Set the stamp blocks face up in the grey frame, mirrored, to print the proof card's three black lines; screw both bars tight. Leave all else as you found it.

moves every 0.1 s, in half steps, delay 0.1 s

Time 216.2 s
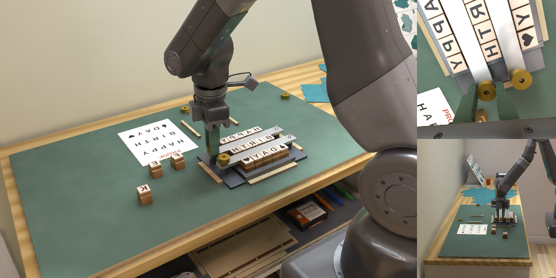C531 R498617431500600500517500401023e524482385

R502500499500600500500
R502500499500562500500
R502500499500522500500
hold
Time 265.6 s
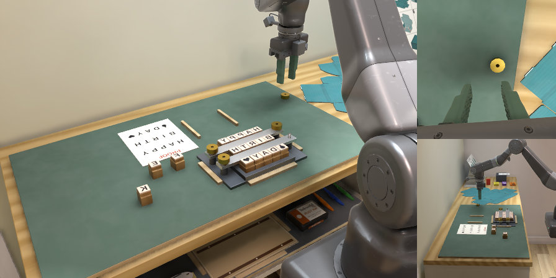C531 R554611512499600500574501568039e551507431

R504514514500490500500
hold
hold
hold
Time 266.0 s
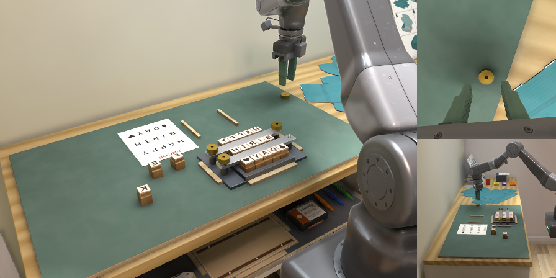C531 R556614517500600499565501576039e552512435

hold
hold
R498498496
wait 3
R499514498
R499530498
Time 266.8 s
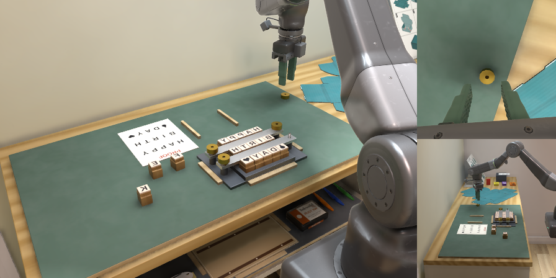C531 R556614517500600500565501576039e552512435

R499540498
R499542498
R499538498
R499528498502498499460
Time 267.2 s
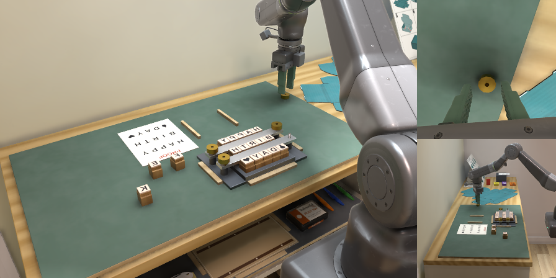C531 R556621517500600499565501576039e551516437

R499516498
R499506498500500500500
hold
hold
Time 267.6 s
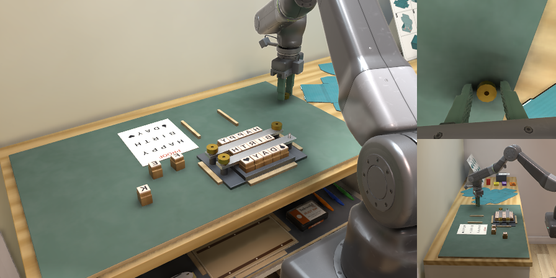C531 R555627517500600500564500577026e551518439

hold
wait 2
R501476497
R500454496500498500500
R498434486500486500500
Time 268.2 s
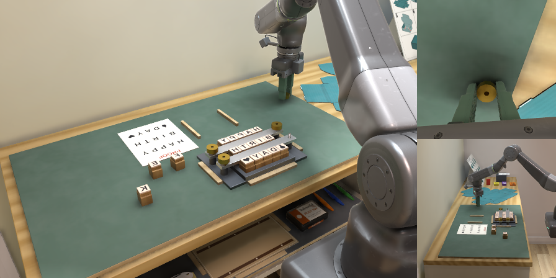C531 R556625517500600499564500576025e551517438

R495428471500470500500
R491438449500446500500
R490458427500424500500
R488478415500416500500
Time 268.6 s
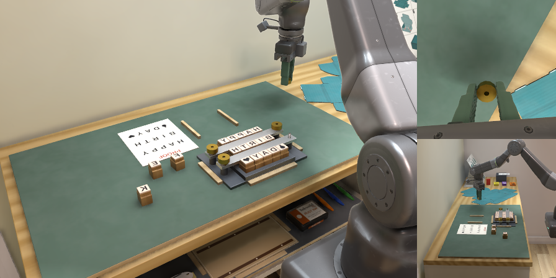C531 R555612511500600500545500589025e551507431

R487488411500414500500
R487496411500414500500
R487498411500414500500
R487498411500414500500
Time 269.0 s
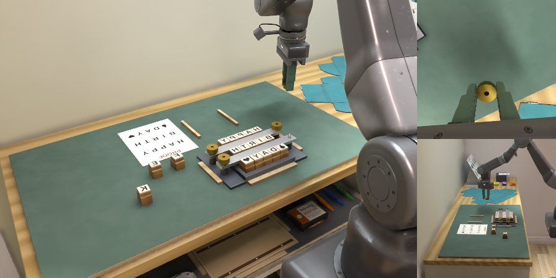C531 R552609493500600500482500598025e550494418

R489498410500414500500
R489498412500414500500
R488498413499412498500
R488498413499412498500
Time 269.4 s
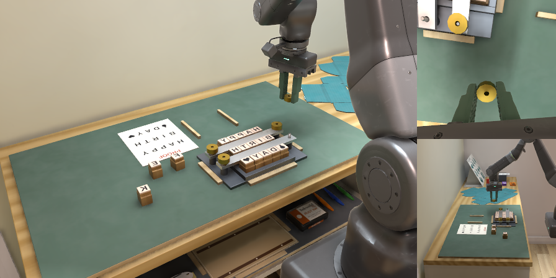C531 R549609473500600500426500567025e549486407

R487500411498414501500
R489502412498420501500
R489506417500428500500
R491512434500452500500
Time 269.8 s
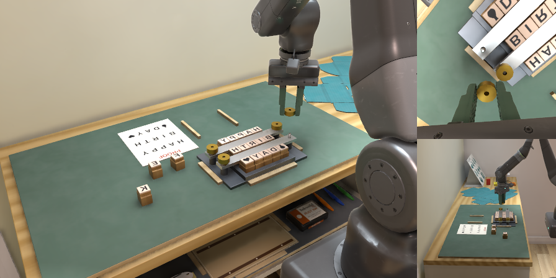C531 R546609455500600500400500509025e549479395

R495516456498476501500
R499512478
hold
hold
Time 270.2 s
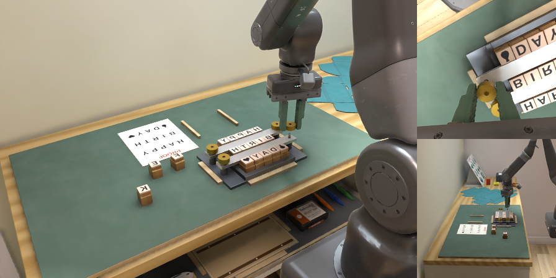C531 R544612444500600500401500484025e548478392

hold
R499498498
hold
R500504500
R502510499
R502512499
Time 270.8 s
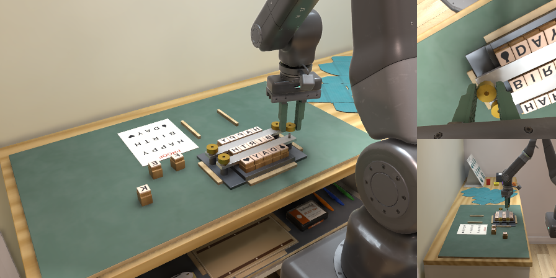C531 R544613444500600499401500485025e547478392

R501510497
R499506498
R499504498
hold
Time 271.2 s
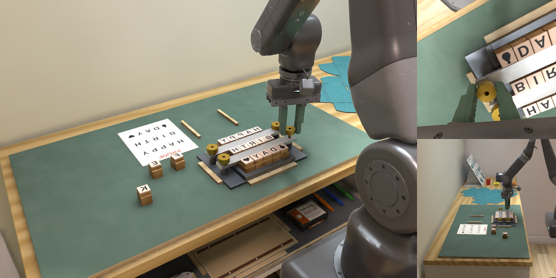C531 R544615444500600499401500485025e547479394

hold
hold
R501504497
R501508497500506500500
R499506498500546500500
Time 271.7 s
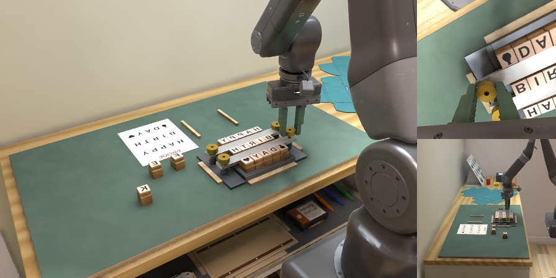C531 R544616444500600499401500485025e546479395

R499502498502588499500
R499500498502606499500
R499500498500610500500
R499500498500610500500
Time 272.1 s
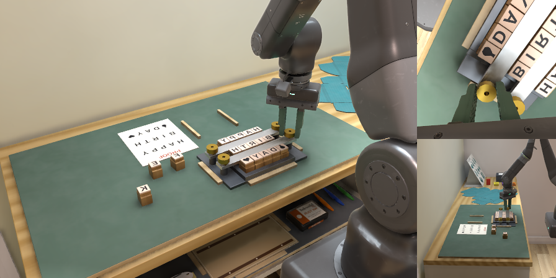C531 R544617444500600500412500548025e546480395

R500500500500610500500
R500500500500610500500
R500500500500610500500
R500500500500610500500
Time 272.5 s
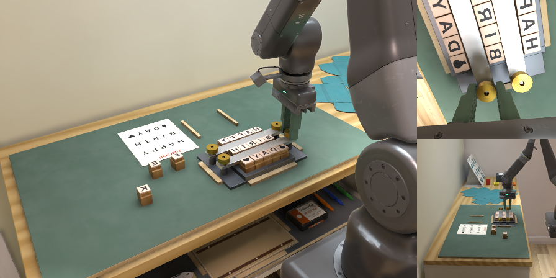C531 R544617445500600500476500597025e546480395

R500500500500612500500
R499500498500612500500
R499500498500610500500
R499500498500610500500
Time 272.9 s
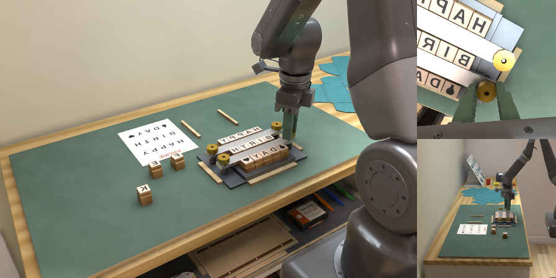C531 R544617445500600500556500583025e546480395

R499500498500610500500
R499500498498610501500
R499500498498610501500
R499500498500610500500
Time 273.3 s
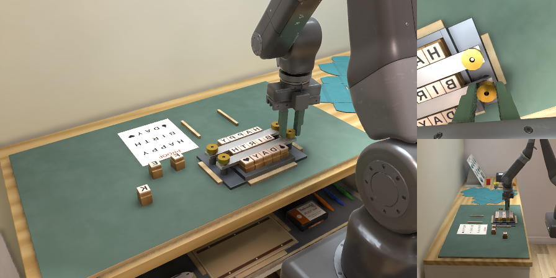C531 R544617445500600500599500514025e546480395

R499500498500610500500
R499500498500610500500
R499500498500612500500
R499500498501612502500
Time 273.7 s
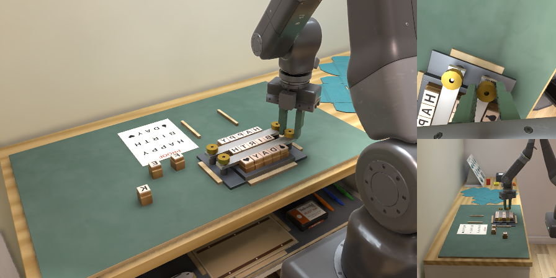C531 R545617445500600500577500436025e546480395

R499500498501610502500
R499500498500610500500
R499500498500610500500
R499500498501610502500
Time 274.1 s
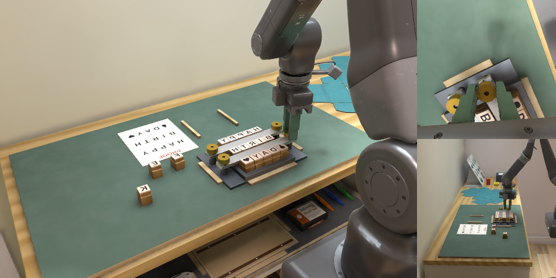C531 R545617445500600500504500400025e546480395

R499500498501610502500
R499500498500610500500
R499500498500604500500
R499500498500564500500
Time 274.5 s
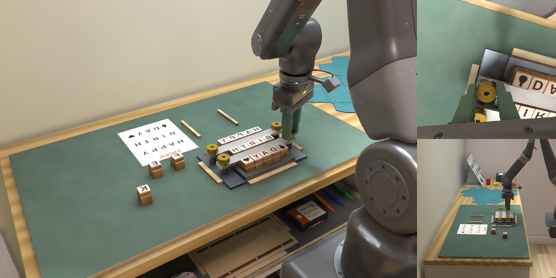C531 R545617444500600500430500429025e546480396

R499500498500522500500
hold
hold
R499500498500500500510
R499500498500500500506
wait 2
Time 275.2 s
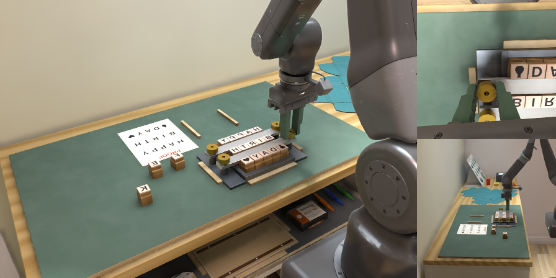C531 R545617444500600500417500444025e546480395

hold
hold
R500498500500492500500
R500498500500456500500
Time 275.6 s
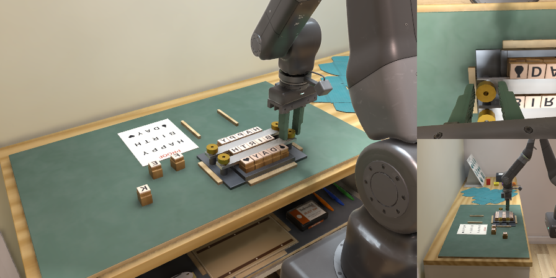C531 R544617444500600500417500444031e546480396

R499498498500414500500
R499498498500396500500
R499498498501392502500
R502498499501392502500
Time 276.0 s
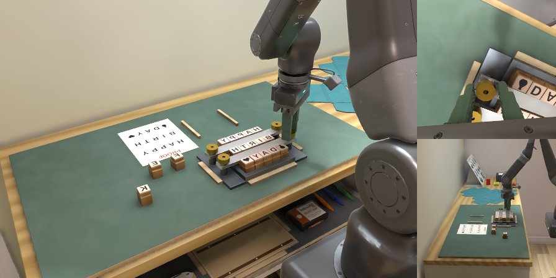C531 R544617445501600500458500409031e546480395

R502500499500392500500
R501500497500392500500
R499498498500392500500
R499498498500392500500
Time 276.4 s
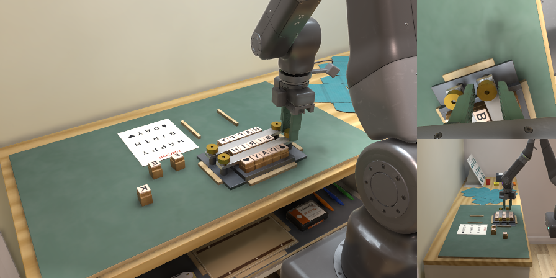C531 R544617445500600500537500407031e546480395

R499500498500392500500
R502500499500392500500
R502498499500392500500
R501498497500392500500
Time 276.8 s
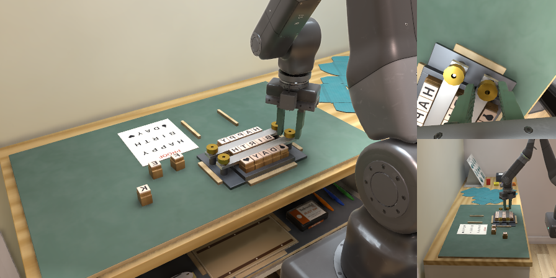C531 R544617445500600500593500464031e546480395

R501500497500392500500
R499500498500392500500
R499498498500392500500
R501498497500392500500
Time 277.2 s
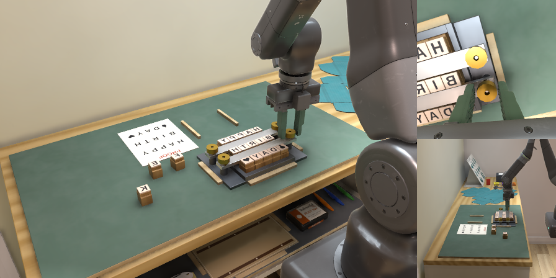C531 R544617445500600500590500543031e546480396

R502500499500392500500
R502500499500392500500
R499498498500392500500
R499498498500392500500
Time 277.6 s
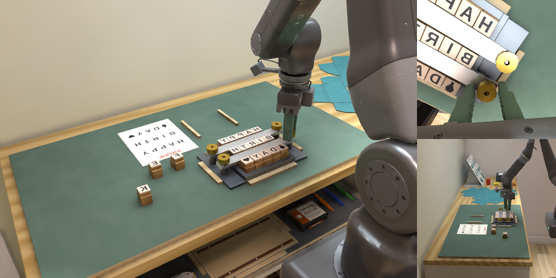C531 R544617445500600500530500595031e546480396

R501498497500392500500
R501500497500392500500
R501500497501392502500
R500500500501392502500
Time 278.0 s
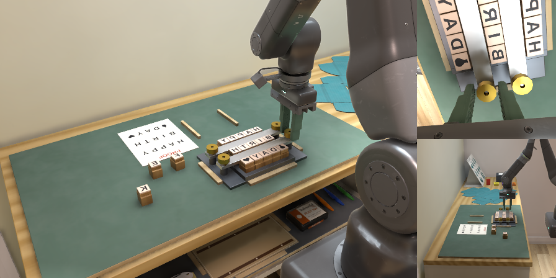C531 R544617444500600500451501587031e546480395

R500498500500392500500
R501498497500392500500
R501498497500400500500
R502498499500438500500
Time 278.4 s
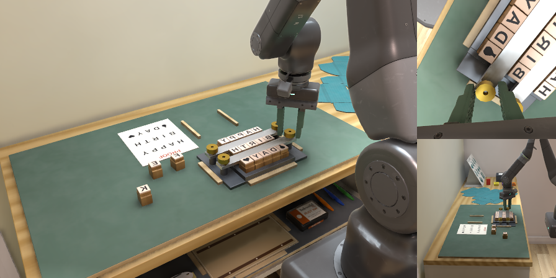C531 R544617445500600499403500524031e546480396

R500500500500478500500
hold
R499498498500500500469
R501498497
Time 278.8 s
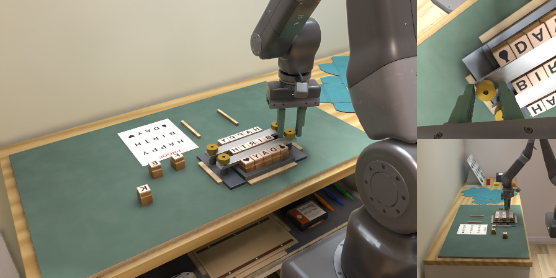C531 R544617445500600499400500496031e546480396

hold
hold
hold
hold
R499500498503508501500
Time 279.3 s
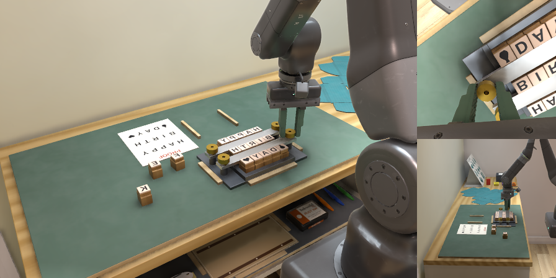C531 R545617445500600499400500496024e546480396

R499500498503546501500
R499500498500586500500
R499500498500604500500
R499500498500608500500
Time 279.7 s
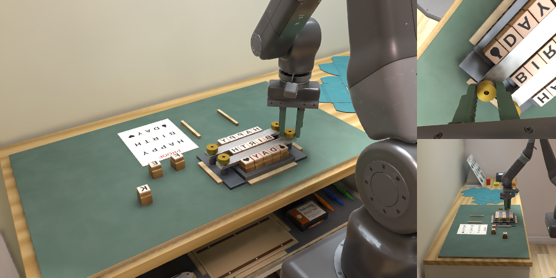C531 R545617445501600500402500520024e546480395

R499500498500608500500
R499500498500608500500
R499500498500608500500
R499500498500608500500
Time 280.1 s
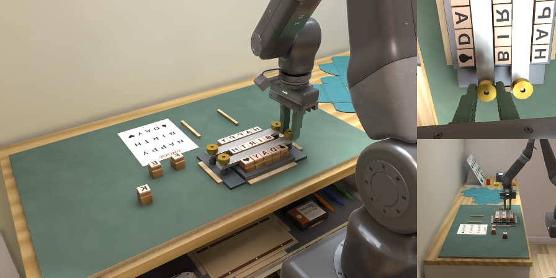C531 R545617445500600500456500590024e546480396

R499500498500608500500
R499500498500608500500
R499500498500608500500
R499500498500608500500
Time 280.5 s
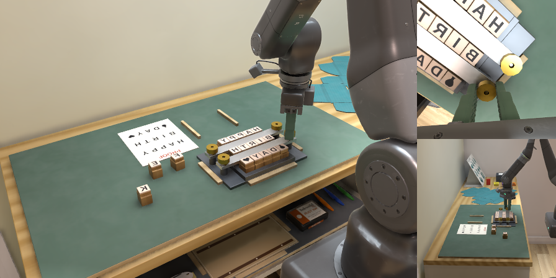C531 R544617445500600499525500597024e546480396

R499500498500608500500
R499500498500608500500
R499500498500608500500
R499500498500610500500
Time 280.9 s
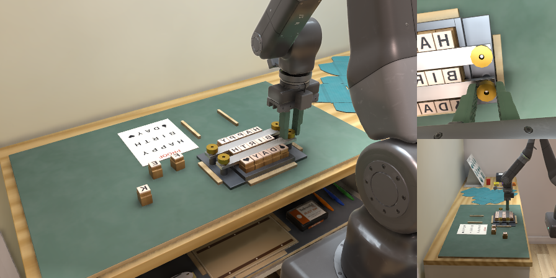C531 R544617445500600500592500539024e546480396

R499500498500608500500
R499500498500608500500
R499500498500608500500
R499500498500608500500
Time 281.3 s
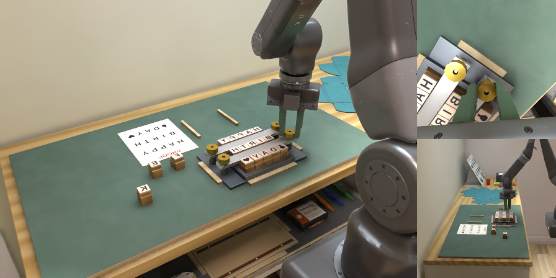C531 R545617445499600500591500459024e546480396

R499500498500608500500
R499500498500608500500
R499500498500608500500
R499500498500608500500
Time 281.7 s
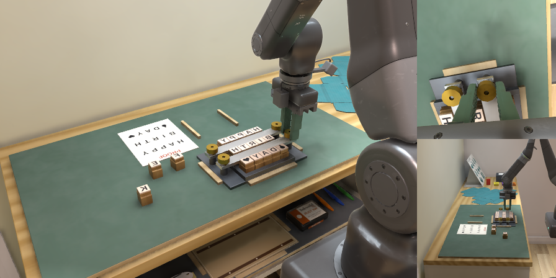C531 R545617445500600500532501405024e546480395

R499500498500608500500
R499500498500608500500
R499500498500608500500
R499500498498602501500
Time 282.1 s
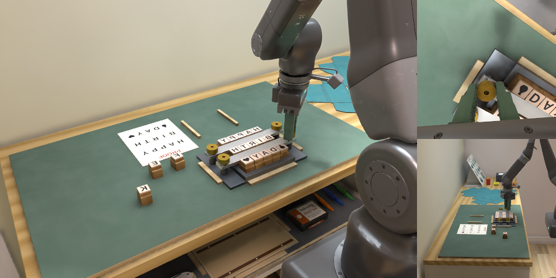C531 R545617445500600501453501412024e546480395

R499500498498564501500
R499500498500522500500
hold
hold
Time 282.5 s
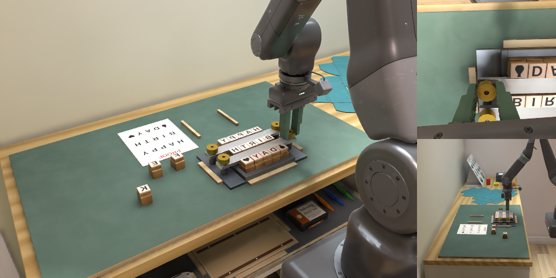C531 R545617445500600500417500444024e546480396

R499500498500500500510
R499500498500500500507
hold
hold
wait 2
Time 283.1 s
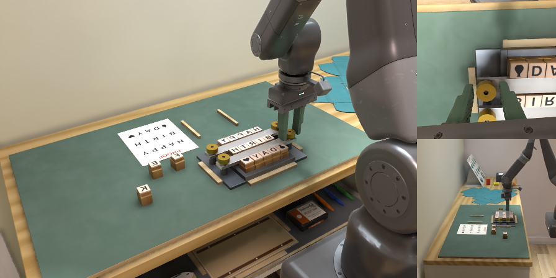C531 R544617445500600500417500444034e546480396

R501498497500492500500
R499498498500454500500
R500498500500412500500
R502498499500392500500
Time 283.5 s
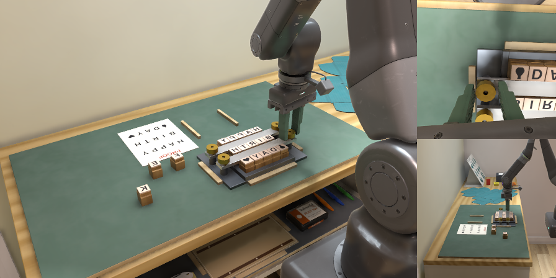C531 R544617444500600500426500433031e546480396

R501500497500390500500
R499500498501390502500
R500498500500390500500
R502498499500390500500
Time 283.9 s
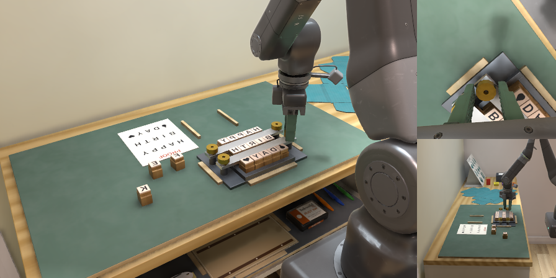C531 R544617445500600500499500400031e546480396

R501500497500390500500
R501500497500390500500
R499498498500390500500
R499498498500390500500
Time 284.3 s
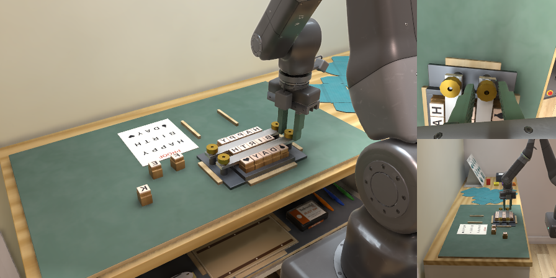C531 R544617445500600500573500432031e546480396

R501498497500390500500
R501500497500390500500
R500500500500390500500
R500498500500388500500
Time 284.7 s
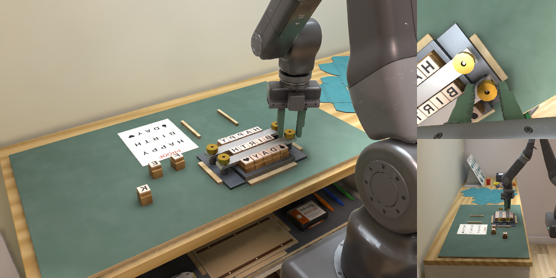C531 R544617444500600500600500508031e546480395

R501498497500388500500
R501500497500390500500
R501500497500390500500
R500498500500390500500
